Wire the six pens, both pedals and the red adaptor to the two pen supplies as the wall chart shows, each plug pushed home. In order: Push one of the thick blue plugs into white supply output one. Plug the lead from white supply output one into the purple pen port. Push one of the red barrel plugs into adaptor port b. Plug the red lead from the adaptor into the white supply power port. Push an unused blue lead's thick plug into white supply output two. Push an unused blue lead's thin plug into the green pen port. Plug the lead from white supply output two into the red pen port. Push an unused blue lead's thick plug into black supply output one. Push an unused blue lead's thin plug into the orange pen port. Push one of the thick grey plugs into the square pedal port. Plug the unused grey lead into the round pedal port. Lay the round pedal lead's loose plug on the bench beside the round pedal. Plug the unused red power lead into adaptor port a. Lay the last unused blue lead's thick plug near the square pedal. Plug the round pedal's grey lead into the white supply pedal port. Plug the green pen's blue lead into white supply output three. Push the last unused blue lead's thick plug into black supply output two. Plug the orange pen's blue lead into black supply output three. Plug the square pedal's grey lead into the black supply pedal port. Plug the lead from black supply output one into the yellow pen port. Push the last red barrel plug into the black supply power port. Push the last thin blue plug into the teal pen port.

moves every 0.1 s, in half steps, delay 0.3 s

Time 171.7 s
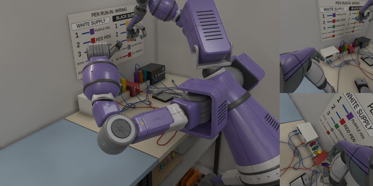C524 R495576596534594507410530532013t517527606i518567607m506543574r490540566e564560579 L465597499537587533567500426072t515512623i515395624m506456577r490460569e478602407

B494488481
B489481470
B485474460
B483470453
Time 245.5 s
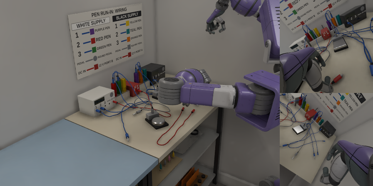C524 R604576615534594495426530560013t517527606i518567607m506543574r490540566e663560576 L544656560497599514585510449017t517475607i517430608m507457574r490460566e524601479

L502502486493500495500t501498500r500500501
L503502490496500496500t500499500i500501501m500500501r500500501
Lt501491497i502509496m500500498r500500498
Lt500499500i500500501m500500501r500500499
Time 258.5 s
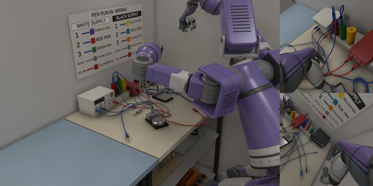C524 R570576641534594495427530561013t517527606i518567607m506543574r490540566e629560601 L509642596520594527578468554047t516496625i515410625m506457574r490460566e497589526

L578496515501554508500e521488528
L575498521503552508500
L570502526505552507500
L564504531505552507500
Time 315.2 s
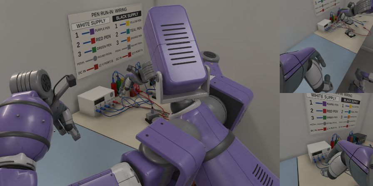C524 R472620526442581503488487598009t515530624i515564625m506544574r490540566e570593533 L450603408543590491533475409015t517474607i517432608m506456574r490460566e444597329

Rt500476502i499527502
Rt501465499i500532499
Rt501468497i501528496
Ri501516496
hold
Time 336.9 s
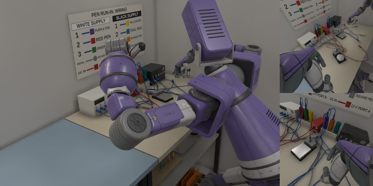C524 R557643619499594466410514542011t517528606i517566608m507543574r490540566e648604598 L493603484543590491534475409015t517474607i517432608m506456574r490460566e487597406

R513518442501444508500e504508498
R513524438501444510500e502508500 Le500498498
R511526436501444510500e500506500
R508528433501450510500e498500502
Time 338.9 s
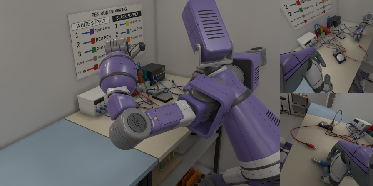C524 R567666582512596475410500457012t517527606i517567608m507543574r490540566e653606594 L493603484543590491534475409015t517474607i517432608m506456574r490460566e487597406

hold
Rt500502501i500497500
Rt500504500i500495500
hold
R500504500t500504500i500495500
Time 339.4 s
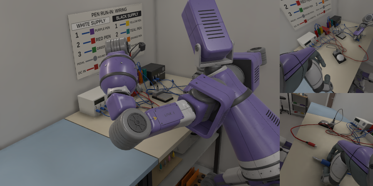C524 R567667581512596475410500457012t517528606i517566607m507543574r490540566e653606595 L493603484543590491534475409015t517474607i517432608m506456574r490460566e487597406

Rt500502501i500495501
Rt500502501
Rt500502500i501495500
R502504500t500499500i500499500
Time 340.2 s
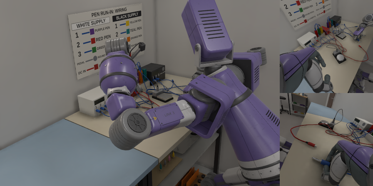C524 R567667581511596475410500457003t518532606i519558608m507543574r490540566e653606595 L493603484543590492534475409015t517474607i517432608m506456574r490460566e487597406

Rt502514493i503486492m500500497r500500497
Rt501509496i502490495m500500497
Rt501508497i502491496m500500497r500500497
Rm500500497r500501497
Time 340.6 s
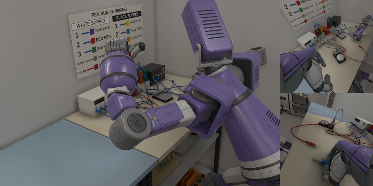C524 R567667581512596475410500457000t518535605i519557607m507543570r490540562e653606595 L493603484543590491534475409015t517474607i517432608m506456574r490460566e487597406

R500490500i501490495m500500497
R500478498m500500497r500501497
R500464498500502500500
R500454504500506498500
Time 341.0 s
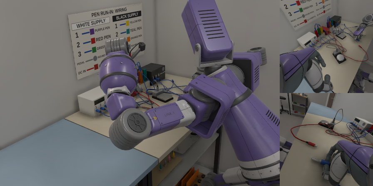C524 R567666581512596475410500457001t518534606i520557608m507543566r490541558e653606594 L493603484543590491534475409015t517474607i517432608m506456574r490460566e487597406

R499450522502522496500m500501499r500501499
R495456541503538494500
R494468551501546492500
R495476557501548492500
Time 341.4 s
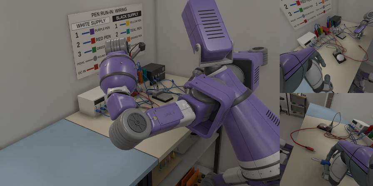C524 R567658583511596475407501464001t518534606i520557608m507544564r490542556e655605593 L493603484543590491534475409015t517474607i517432608m506456574r490460566e487597406

R495482557501548492500
R494484555499548492500
R494488551499546492500
R496492551499546492500
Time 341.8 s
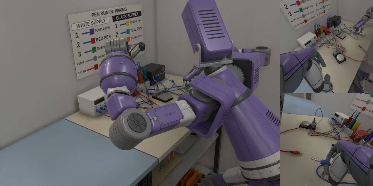C524 R566652594508596473400507497001t518534606i520557608m507544563r490543556e657604591 L493603484543590491534475409015t517474607i517432608m506456574r490460566e487597406

R496494549497546492500
R496492549495546493500
R495494547495546493500
R495496547495548493500
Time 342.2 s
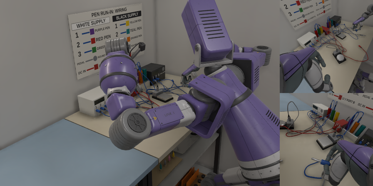C524 R564650605504595469405513530001t518534606i520557608m507544563r490543556e657603591 L493603484543590491534475409015t517474607i517432608m506456574r490460566e487597406

R495498547495548493500
R497498547495548493500
R497498547493548495500
R497500547493548495500
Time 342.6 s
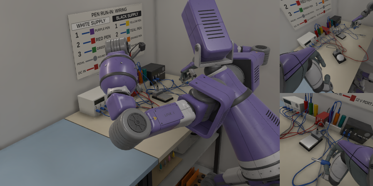C524 R563649614498593465421520559001t518534606i520557608m507544563r490543556e655603593 L493603484543590492534475409015t517474607i517432608m506456574r490460566e487597406

R495500547491548495500
R495502545491546495500t502510495i501489494m500501499r500501500
R495504545491546495500t502509496i501490495
R493504545492546497500
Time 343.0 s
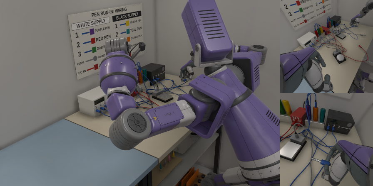C524 R562649624489592462447527580001t518534606i520557608m507544563r490543556e652603596 L493603484543590492534475409015t517474607i517432608m506456574r490460566e487597406

R491506545492548497500
R491508543492546497500
R487508544492546499500
R483510544492546499500t502510495i501489493e464502522
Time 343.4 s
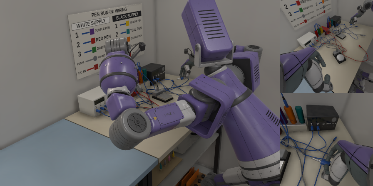C524 R560649634478589461477534591002t518534606i520557608m507545562r490544556e647604599 L493603484543590491534475409015t517474607i517432608m506456574r490460566e487597406

R477512543490548499500t502509496i501490494e460500523
R472512539490548501500t502511495i502488493e458500523
R468516536492548501500t501513493i503486491
R462516535492546501500t501515492i503485490
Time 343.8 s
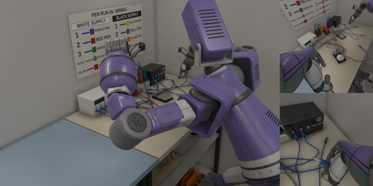C524 R556651643466587464508541591002t519534606i518557608m507545562r490544556e639605604 L493603484543590492534476409015t517474607i517432608m506456574r490460566e488596405

R458520533492546503500t502517490i504483488
R454524534492546503500t503519489i504481487
R452526536494544503500t503520488i505481486
R452524536496538502500
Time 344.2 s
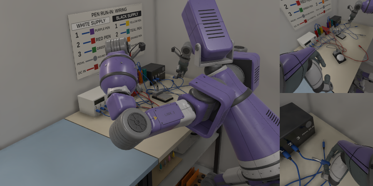C524 R548655650454584472537547580001t518535605i519557608m507545562r490544556e628606608 L493603484543590491534475409015t517474607i517432608m506456574r490460566e487597405

R458518533498522502500
R465510526
R480502514
R495500505t502518491i504482488
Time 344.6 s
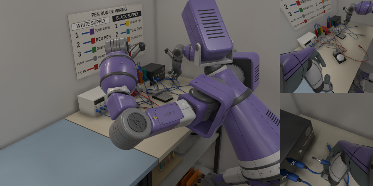C524 R538659658446582482555551566001t519535605i519556608m507545562r490544556e615609611 L493603484543590491534475409015t517474607i517432608m506456574r490460566e487597405

Rt501513493i503486491m500500499r500500499
Rt500509496i502490494
Rt500508497
hold
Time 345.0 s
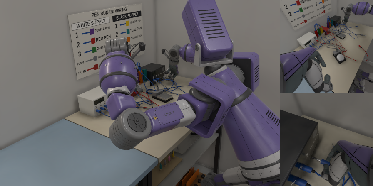C524 R536660660446582482555551566001t519535605i519557608m507545562r490544555e612609611 L493603484543590491534475409015t517474607i517432608m506456574r490460566e487597405

R500500500500502500500i502490494m500500501r500500501
R498500500500500502500
R496498502502498504500e500492502
R495498505504498504500
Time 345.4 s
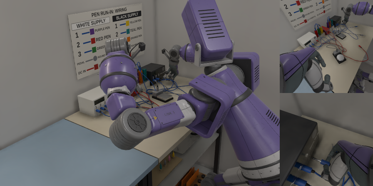C524 R536660660446582482555551566002t518534606i518557608m507545562r490544555e612609611 L493603484543590491534475409015t517474607i517432608m506456574r490460566e487597405

R495498505505498505500
R493500505
R493500507
R491500507
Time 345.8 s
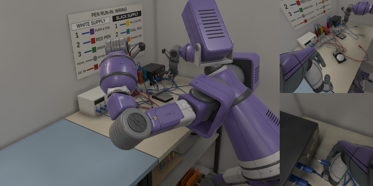C524 R535660661444581483553551568002t518534606i518557608m507545562r490544556e613608611 L493603484543590491534475409015t517474607i517432608m506456574r490460566e487597405

R491500507
R491500507
R491500507
R491500507
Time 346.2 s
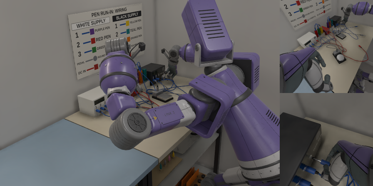C524 R533660662443581483552551568002t518534606i518557608m507545562r490544556e611608611 L493603484543590491534475409015t517474607i517432608m506456574r490460566e487597405

R491500507
R491500507
R489498507502500502500
R489498507t501511494i502488493
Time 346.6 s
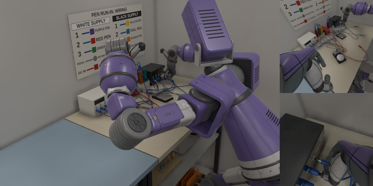C524 R531660663443581483552551568002t518534606i518557608m507545562r490544556e608609612 L493603484543590491534475409015t517474607i517432608m506456574r490460566e487597405

R489500507t502514493i503486492
R489500507500500500500t501516491i501484489
R485496508t502518490i499482487
R485500508t504519489i503481486
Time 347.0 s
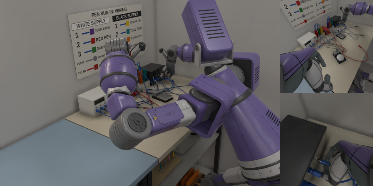C524 R530660665443581484553551568002t518534606i524557608m507545562r490544556e606609612 L493603484543590491534475409015t517474607i517432608m506456574r490460566e487597405

R485500510t505520488
R483498510
R481498512
R483500510
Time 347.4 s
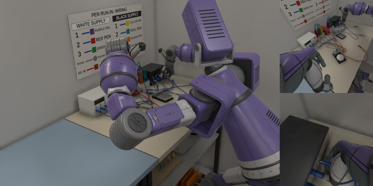C524 R529660666443581484553551568001t516535605i519556607m507545562r490544556e604609612 L493603484543590492534476409015t517474607i517432608m506456574r490460566e487597405

R483500510
R485498508
R487498508
hold
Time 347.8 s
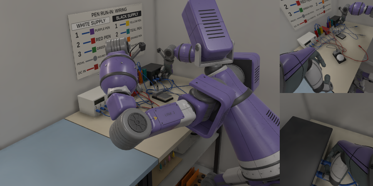C524 R527660667443581484553551568001t516535605i519557607m507545562r490544556e601609612 L493603484543590492534476409015t517474607i517432608m506456574r490460566e487597405

hold
R494500503t502510495i502489494
R500500498t501500500i500499500
R500500498t500499500i500501500
R500500498t500498500
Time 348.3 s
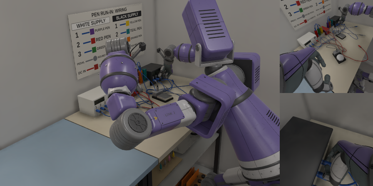C524 R527660667443581485553550568001t515535605i519557607m507545562r490544556e601609612 L493603484543590492534476409015t517474607i517432608m506456574r490460566e487597405

R500500500t500498499i500501499
R502496502t500497500
R504488504t500491500i499509499m500499504r500498504
R509480507500498500500t501492501i499510500m500498507r500497506
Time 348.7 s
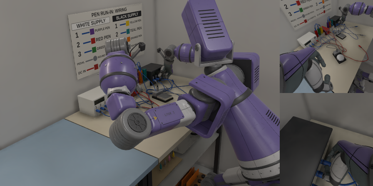C524 R527659667443581484552551569004t515533605i518559608m507545562r490544556e602609612 L493603484543590492534475409015t517474607i517432608m506456574r490460566e487597405

R520474502504490498500t502496501i499507500m500498507r500497507
R530470495507478493500t502501501i500501501m500499507r500499505
R535468490511464491500r500500504
R533470488515452488500m499501503
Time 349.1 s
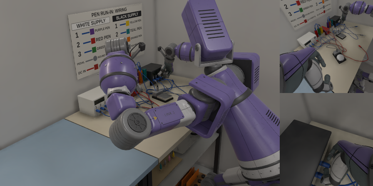C524 R529656668444581483550550571016t516525606i517569607m507543569r490540561e604608612 L493603484543590491534475409015t517474607i517432608m506456574r490460566e487597405

R530472482517448488500r500500502
R527476477517448488500m500500501e544486495
R527478475517448488500
R525478471519446488500
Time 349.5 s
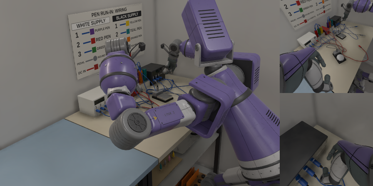C524 R536650665457587476529538588014t517527607i517568608m506544573r490540565e613606611 L493603484543590492534475409015t517474607i517432608m506456574r490460566e487597405

R523480469516448486500
R522480467516448486500
R520482465515448488500
R520482465515446490500
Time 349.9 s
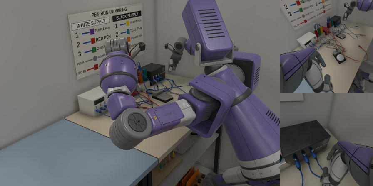C524 R542645659475594475496525597014t517527607i517568608m506543574r490540566e622604610 L493603484543590492534475409015t517474607i517432608m506456574r490460566e488596405

R518482464513446490500
R518486464511446491500
R520490461511444491500
R522492461511446491500
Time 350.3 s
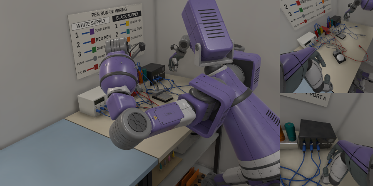C524 R547642652491598480462515591014t517527606i517568608m506543574r490540566e629604608 L493603484543590491534475409015t517474607i517432608m506456574r490460566e488596405

R521494459509444493500
R521498459507444495500
R521500459505444495500
R523502459504444496500
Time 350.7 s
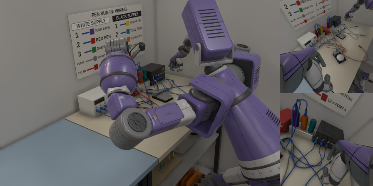C524 R552640644504599487430512570014t517527606i517568608m506543574r490540566e636604605 L493603484543590492534475409015t517474607i517432608m506456574r490460566e488596405

R524504461502444498500
R526508461500442500500
R527510459500442500500
R527512459500442502500
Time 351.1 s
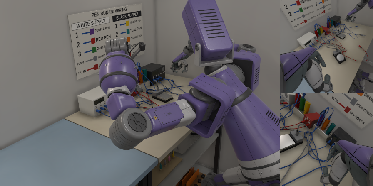C524 R557640636510599494408512537014t517527606i517568608m506543574r490540566e642604602 L493603484543590492534475409015t517474607i517432608m506456574r490460566e488596405

R529514458498442502500
R529518458496444502500
R531522458494444503500
R531526458493444505500
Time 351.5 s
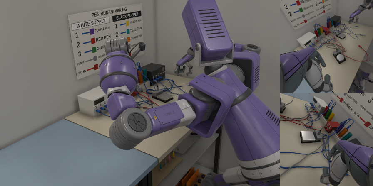C524 R563643627511599499401511497014t517527606i517568608m506543574r490540566e647603599 L493603484543590492534475409015t517474607i517432608m506456574r490460566e488596405

R533528458491444505500e511506495
R535532454491444505500e511508495
R537534451491448507500e513506492
R537534453493456507500e515502490
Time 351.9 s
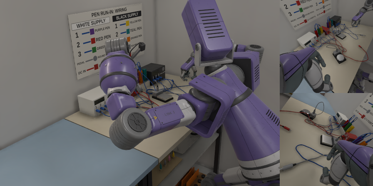C524 R569648618508600499410507458014t517527606i517568608m506543574r490540566e650604597 L493603484543590492534475409015t517474607i517432608m506456574r490460566e487597405

R530534462494472503500e515500490
R521530473e515500490
R511518487e513502492
hold
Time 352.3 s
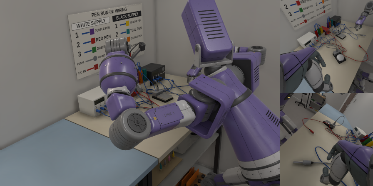C524 R576655609505600496427500432014t517527606i517568608m506543574r490540566e653604595 L493603484543590492534475409015t517474607i517432608m506456574r490460566e487597406

R500500500
hold
R502502498500498500500
R511514487500486500500
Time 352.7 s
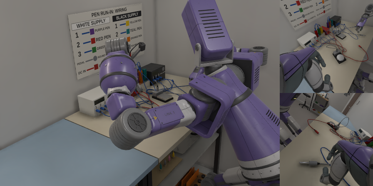C524 R578657607505600495427500431014t517527606i517568608m506543574r490540566e654605594 L493603484543590491534475409015t517474607i517432608m506456574r490460566e487597405

R519526474500472500500
R521532471500468500500
R518532478500472500500
R511528487500482500500
R507524493
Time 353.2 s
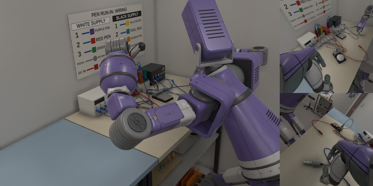C524 R580661604506600496437500423014t517527606i517568608m506543574r490540566e654605593 L493603484543590491534475409015t517474607i517432608m506456574r490460566e487597405

R504518498500498500500
R504516500
hold
hold
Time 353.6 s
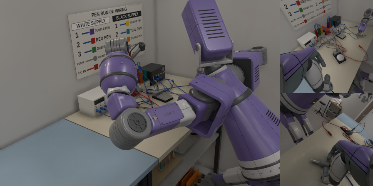C524 R583666601506600497445500416014t517527606i517568608m506543574r490540566e654605594 L493603484543590491534475409015t517474607i517432608m506456574r490460566e487597405

Rt500499500
hold
Rt500502500i500498500
Rt500504501i500496501
hold
Rt500504501i500496501
R500504500i500495500
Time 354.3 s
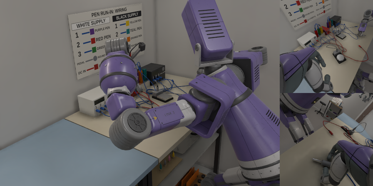C524 R583667601506600496446500416013t517527606i518566607m506543574r490540566e654605594 L493603484543590492534475409015t517474607i517432608m506456574r490460566e487597405

Rt500502500
R500502502t500502500i500495500
Rt500503500i500496500
R500502500t500502500i500498500
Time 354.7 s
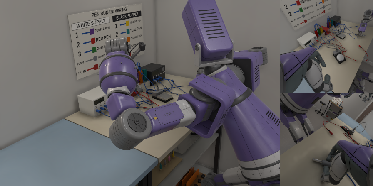C524 R583667601506600497446500416006t517531607i518561608m506543574r490540566e654605594 L493603484543590492534475409015t517474607i517432608m506456574r490460566e487597405

R500504500t501506497i501494497m500500499r500500499
Rt502514492i503487492m500500497r500500497
R500502500t503520488i504482487
Ri504482489m500500497r500500497
